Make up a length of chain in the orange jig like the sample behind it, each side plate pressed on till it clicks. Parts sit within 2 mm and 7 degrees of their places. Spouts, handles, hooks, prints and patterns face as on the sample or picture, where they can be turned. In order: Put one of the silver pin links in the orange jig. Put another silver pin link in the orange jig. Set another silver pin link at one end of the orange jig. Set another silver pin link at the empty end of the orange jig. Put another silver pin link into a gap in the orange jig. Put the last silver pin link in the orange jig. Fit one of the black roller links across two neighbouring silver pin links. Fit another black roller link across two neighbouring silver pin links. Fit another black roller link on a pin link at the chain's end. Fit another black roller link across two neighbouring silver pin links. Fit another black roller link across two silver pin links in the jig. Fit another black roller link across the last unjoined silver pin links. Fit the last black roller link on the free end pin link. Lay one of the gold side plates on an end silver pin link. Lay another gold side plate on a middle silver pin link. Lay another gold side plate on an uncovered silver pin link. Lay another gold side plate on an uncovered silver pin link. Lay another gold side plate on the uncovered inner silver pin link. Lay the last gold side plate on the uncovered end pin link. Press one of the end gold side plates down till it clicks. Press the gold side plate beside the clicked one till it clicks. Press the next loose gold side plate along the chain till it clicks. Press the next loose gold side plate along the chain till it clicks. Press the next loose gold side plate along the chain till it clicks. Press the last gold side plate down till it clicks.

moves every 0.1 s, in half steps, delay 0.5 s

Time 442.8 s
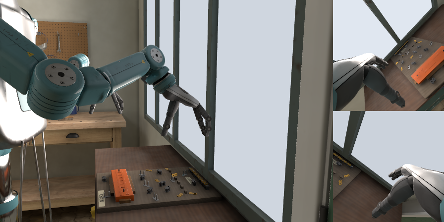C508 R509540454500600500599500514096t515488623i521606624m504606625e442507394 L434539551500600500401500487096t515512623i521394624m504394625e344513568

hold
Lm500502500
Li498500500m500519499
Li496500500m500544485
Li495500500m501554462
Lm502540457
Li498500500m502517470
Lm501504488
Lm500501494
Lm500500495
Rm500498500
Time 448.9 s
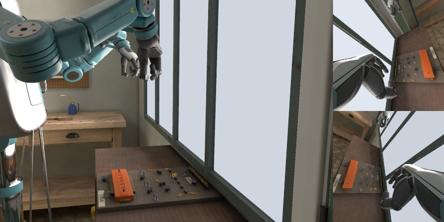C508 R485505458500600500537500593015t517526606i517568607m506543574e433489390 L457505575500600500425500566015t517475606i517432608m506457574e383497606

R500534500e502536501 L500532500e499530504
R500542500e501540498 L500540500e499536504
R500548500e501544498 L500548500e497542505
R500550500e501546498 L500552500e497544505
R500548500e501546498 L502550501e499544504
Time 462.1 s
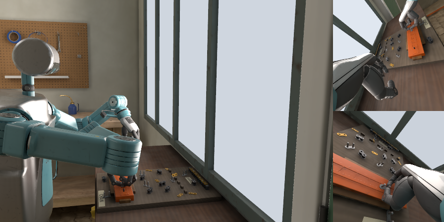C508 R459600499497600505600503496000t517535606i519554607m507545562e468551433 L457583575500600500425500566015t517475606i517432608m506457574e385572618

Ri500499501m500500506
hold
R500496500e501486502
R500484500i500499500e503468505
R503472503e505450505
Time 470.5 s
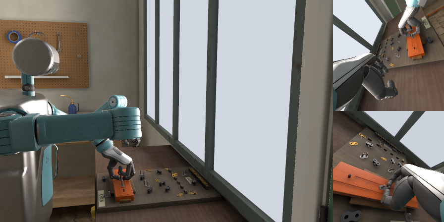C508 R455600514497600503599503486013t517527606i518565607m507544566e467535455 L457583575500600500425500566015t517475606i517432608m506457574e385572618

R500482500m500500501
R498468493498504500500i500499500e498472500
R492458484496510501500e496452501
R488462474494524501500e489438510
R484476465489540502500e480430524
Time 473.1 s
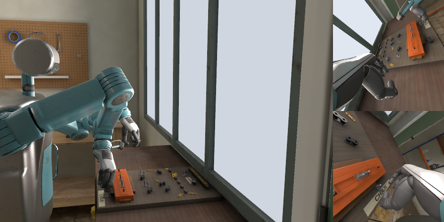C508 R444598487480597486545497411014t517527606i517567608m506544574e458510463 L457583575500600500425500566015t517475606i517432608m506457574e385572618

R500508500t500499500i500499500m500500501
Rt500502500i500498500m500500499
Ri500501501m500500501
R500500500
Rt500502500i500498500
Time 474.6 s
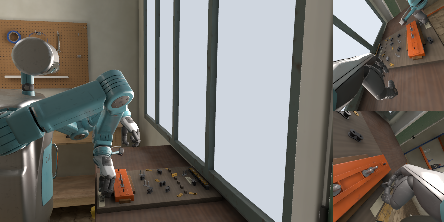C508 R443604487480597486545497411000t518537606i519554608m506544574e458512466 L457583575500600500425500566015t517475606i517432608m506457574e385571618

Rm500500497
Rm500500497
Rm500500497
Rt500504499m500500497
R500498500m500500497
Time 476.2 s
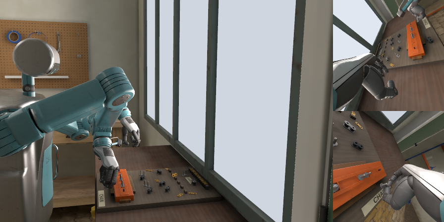C508 R447595488484597483567498426000t517537606i519552608m506545563e459508460 L457583575500600500425500566015t517475606i517432608m506457574e385572618

R525500506503442503500e519512447
R523502506505440503500e521524437
R519504505503444503500e522528435
R517508504504458501500
R516512504502474500500
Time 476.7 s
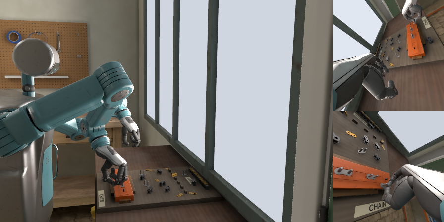C508 R454595490493598480596501473000t517537606i519552608m506545563e460506453 L457583575500600500425500566015t517475606i517432608m506457574e385572618

R510512500
R504508501
R500504500
hold
hold
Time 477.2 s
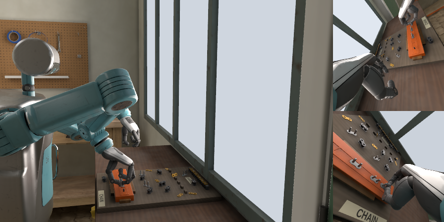C508 R460596491500598481599503515000t517537606i519552608m506545563e464511440 L457583575500600500425500566015t517475606i517432608m506457574e385572618

R500502500500500498500
R498502501499500496500
R498502501497502495500
R502504500
R506508499
R507508498
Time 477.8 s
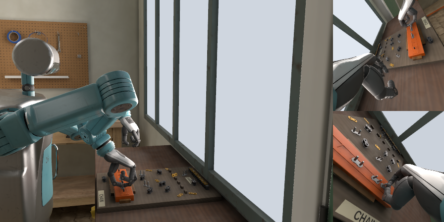C508 R460597491500598481599503516000t517537606i519552608m506545563e464512440 L457583575500600500425500566015t517475606i517432608m506457574e385572618

R504506499
hold
R500502500
hold
hold
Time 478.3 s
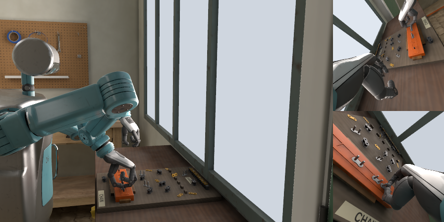C508 R461599491502598480599501515000t517537606i519552608m506545563e465513442 L457583575500600500425500566015t517475606i517432608m506457574e385572618

Rt500502499i500498499
Rt500499500i500499500
Ri500501500
Rt500498500i500502500
Rt500498500i499503500
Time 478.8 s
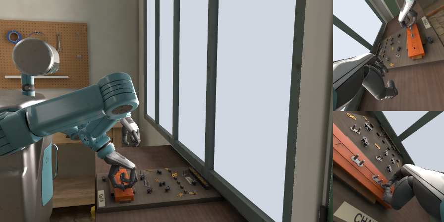C508 R461599491502598480599501515000t517537606i519552608m506545563e465513442 L457583575500600500425500566015t517475606i517432608m506457574e385572618

Rt500497500i499503500
Rt500492502i499511500m500498503
Rt500490502i499513500m500498507
Rt500494501i499510500m500498507
Rt500499499m500500506
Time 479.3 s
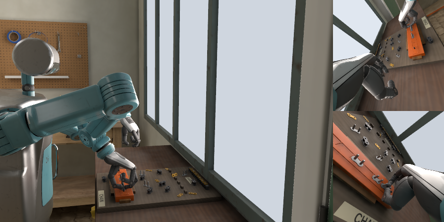C508 R461599491502598480599501515001t517534606i519555608m506545563e465513442 L457583575500600500425500566015t517475606i517432608m506457574e385572618

Rt500501499m500501505
hold
hold
hold
R500494500
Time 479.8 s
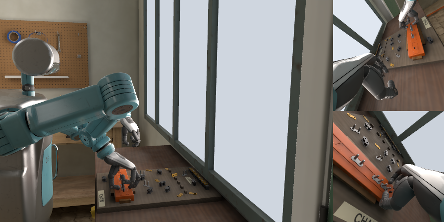C508 R461599491502598480599501515014t517526607i517568608m506542571e465513442 L457583575500600500425500566015t517475606i517432608m506457574e385572618

R500482500
R506470508500496500500
R515460516502488500500
R526464527508474502500
R536480538512458503500e497494452
R545492546514448503500e500504449
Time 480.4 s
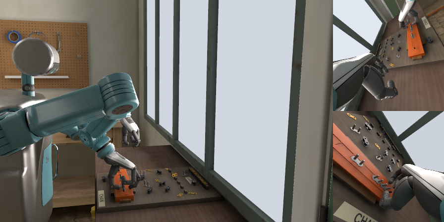C508 R461597491502598480599501515015t517526607i517568608m506543574e464512441 L457583575500600500425500566015t517475606i517432608m506457574e385572618

R550498549516444504500e502516449
R550502549517444504500e503522451
R546504546517444506500e505528464
R538514538513454505500
R530526528507470504500
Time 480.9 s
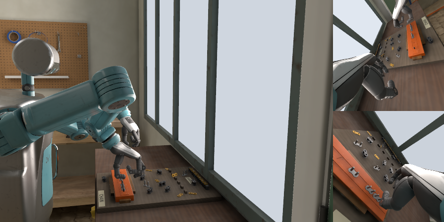C508 R467591498504599487593501538015t517526607i517568608m506543574e463509431 L457583575500600500425500566015t517475606i517432608m506457574e385572618

R518536519504486501500
R508534510
R501524502502500500500
hold
hold
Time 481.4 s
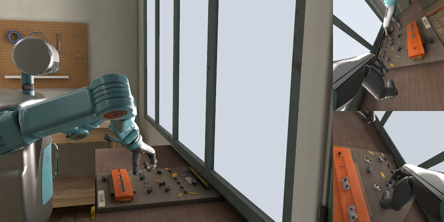C508 R480593511502600501565497576015t517526607i517568608m506543574e465516424 L457583575500600500425500566015t517475606i517432608m506457574e385571618

hold
R500506500t500505500i500495500
R500514500
R500520500i501495500
R500524500i501495500
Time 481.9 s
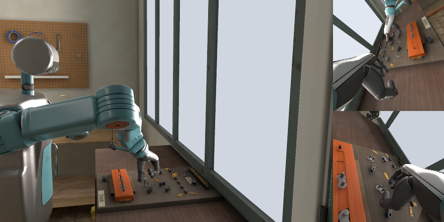C508 R481598512502600503563497577015t517526607i517568608m506543574e466520425 L457583575500600500425500566015t517475606i517432608m506457574e385571618

R500522500t500501500i500495500
R500516500t500502500i500495500
Rt500503500i500495500
Rt501504500i501495500
Ri501495500
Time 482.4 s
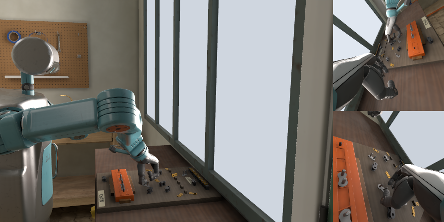C508 R481602512502600503563497577007t517531607i518562608m506543574e467523426 L457583575500600500425500566015t517475606i517432608m506457574e385571618

Rt500503500i500495500
Rt500503500i500497500
Rt500500499i500499499
Rt501502497i501497497m500500498
Ri501496497m500500497
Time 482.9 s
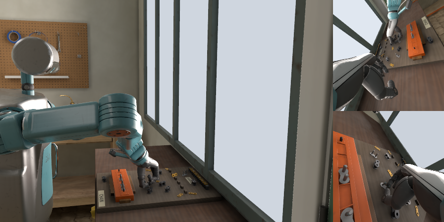C508 R481604512502600503563497577000t518535607i519554608m506543574e467525426 L457583575500600500425500566015t517475606i517432608m506457574e385571618

R500498500t500504498i501495498m500500497
R500488500m500500497
R498476501m500500497e496476499
R490462506500502500500m500500497e494468509
R478454515500510502500m500500497e493466519
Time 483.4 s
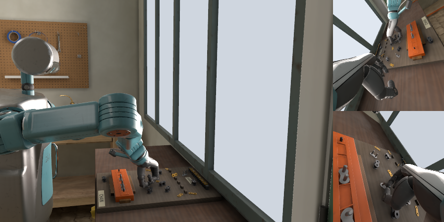C508 R481604512502600503563497577000t518536606i519552607m507543572e467525426 L457583575500600500425500566015t517475606i517432608m506457574e385571618

R454464530499526506500e497474547
R432484543496540509500m500500497
R420498551495548511500
R416500552497550512500
R423502547499548512500m500501498e486502602
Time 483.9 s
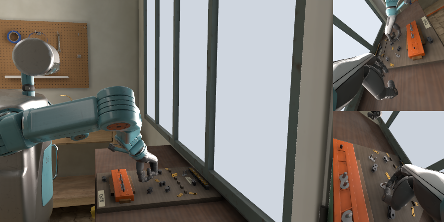C508 R477596514501600502568497574000t518536606i519551608m507544567e466519427 L457583575500600500425500566015t517475606i517432608m506457574e385572618

R435504540500542510500e480500590
R454508528499526506500e485504560
R473514518499512504500
R488514507
R498510501
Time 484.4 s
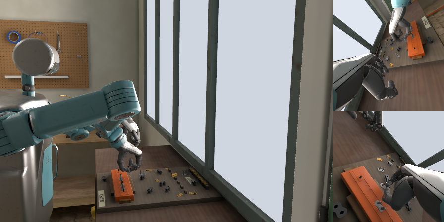C508 R458595526492600501590506542000t518536606i519551608m507544564e465517451 L457583575500600500425500566015t517475606i517432608m506457574e385572618

hold
hold
hold
R500500500505500497500
R498502501510498492500
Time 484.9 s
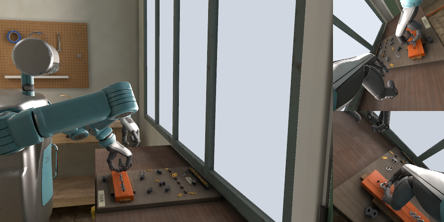C508 R451598530489599502595510531000t518536606i519551608m507545563e463519461 L457583575500600500425500566015t517475606i517432608m506457574e385572618

R498504501510498492500
R502506500
R505508497
R507508498
R504506499
hold
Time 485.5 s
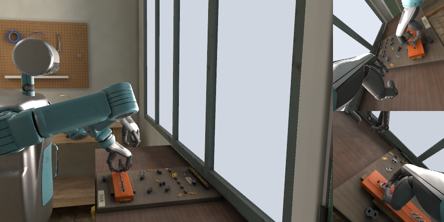C508 R451598530493600506595505532000t518536606i519551608m507545563e463520460 L457583575500600500425500566015t517475606i517432608m506457574e385572618

hold
hold
Rt500502500i500498499
Rt500501500i500499500
Rt500499500i500501500
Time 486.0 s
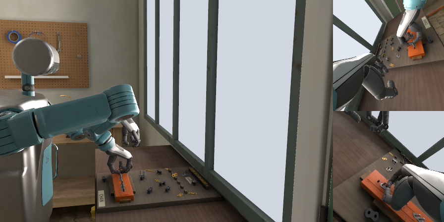C508 R452600530493600507595504532000t518536606i519551608m507545563e463521460 L457583575500600500425500566015t517475606i517432608m506457574e385572618

Rt500498500i500502500
Rt500498500i500503500
Rt500497500i500503500
R498500500t500491500i499512500m500499504
Rt499489501i497517500m500500506
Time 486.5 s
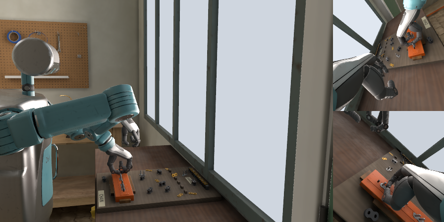C508 R452600530493600507595504532000t517535606i519552608m507545563e463521460 L457583575500600500425500566015t517475606i517432608m506457574e385572618

Rt499493501i497516499m500500506
Rt500499500i499506500m500500506
Rt500502499i500499500m500499505
hold
R502492500
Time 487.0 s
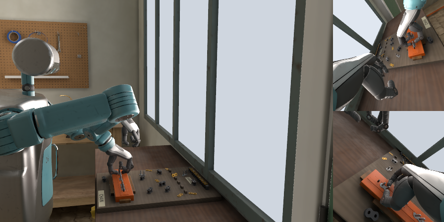C508 R452600530493600507595504532013t517526606i518564608m507544567e463521460 L457583575500600500425500566015t517475606i517432608m506457574e385572618

R502480500t500501500
R510466502502504500500
R526458504504510499500
R551462508506522499500m500500501e499482487
R577480512511536498500e499494498
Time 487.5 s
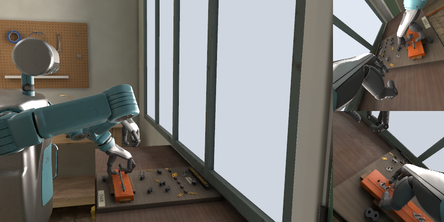C508 R452599530493600507595504532016t517525606i517569607m507543573e463521460 L457583575500600500425500566015t517475606i517432608m506457574e385572618

R595494517513548497500
R605500517515552497500
R607502518515552496500
R608502520514552493500
R606500519513550491500e498546534
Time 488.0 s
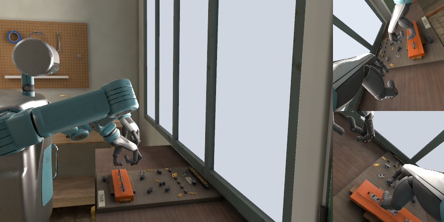C508 R462591532495599513599502517015t517526606i517568607m507543574e463517457 L457583575500600500425500566015t517475606i517432608m506457574e385572618

R606498521513550489500e495564538
R602502520513552489500e487576552
R592504518511550488500e475570562
R573514513508540492500e469560560
R551526510506524493500e472548547
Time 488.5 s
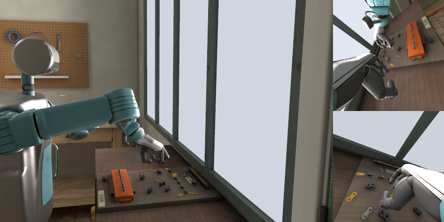C508 R494591538511596525594499465015t517526606i517568607m507543574e463526463 L457583575500600500425500566015t517475606i517432608m506457574e385572618

R529534507503512495500e478542530
R514534503e486538515
R506526501e492528506
hold
R500504502
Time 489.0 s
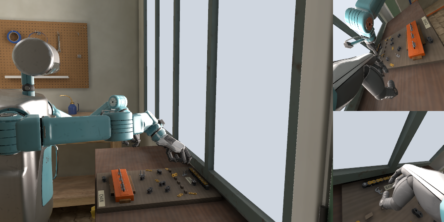C508 R514594542526593526576497435015t517526606i517568607m507543574e458542476 L457583575500600500425500566015t517475606i517432608m506457574e385572618

hold
hold
R498506500t501505500i501495500
R498512500
R500518500i501495500
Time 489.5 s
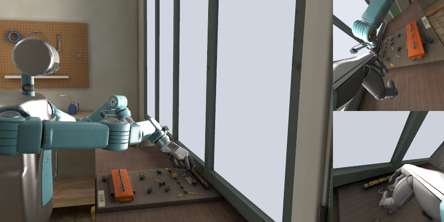C508 R516599542527593526576496435015t517526606i517568607m507543574e455548479 L457583575500600500425500566015t517475606i517432608m506457574e385572618

R500522502i500495500
R500520502t500501500i500496500
R500516500t500502500i500495500
Rt500503500i501495500
Rt500503500i501495500
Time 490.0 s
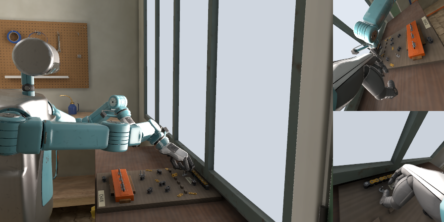C508 R515601542527593526576496435007t518531606i518563607m507543574e455549479 L457583575500600500425500566015t517475606i517432608m506457574e385572618

Rt500504500i501495500
Ri500495500
Rt500503500i500496500
Rt500499500i500500499
Rt500501498i500498498m500500499
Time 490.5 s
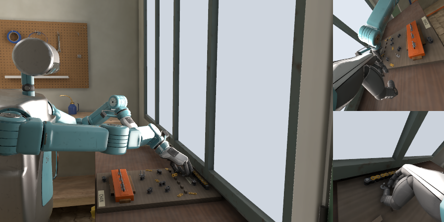C508 R515604542527593526576496435001t518534606i519556608m507543574e454551479 L457583575500600500425500566015t517475606i517432608m506457574e385572618

Rt501503497i501497497m500500497
R500498500i501497498
R500488500t500503499i500496499m500500497
R500472500m500500497
R500450500m500500497
R496438499t501504499i501496498m500500497
